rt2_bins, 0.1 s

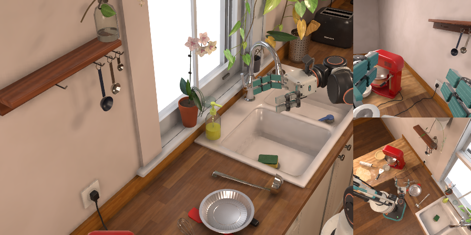R 253 -310 634, 96 26 -7, 25 -96 -11, 120. Camera 630 764 1386, -8 -80 -59, -99 14 -5

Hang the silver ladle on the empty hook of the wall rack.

0 128 128 121 128 128 128 0
